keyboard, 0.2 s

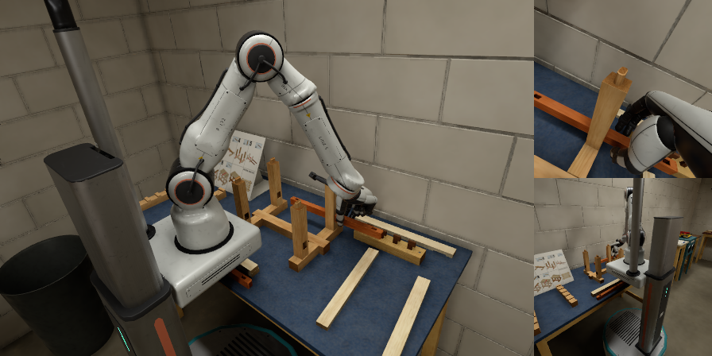R 211 703 951, -15 97 17, 68 -2 73, 32, tips 22 39 177, 34 92 178, 9 93 178, -14 57 93, -30 56 84. Base. Camera 804, -5 47 88, 100 10 0

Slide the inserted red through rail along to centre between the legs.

> d3 f1 s3 i1 j1 index -1 1 0
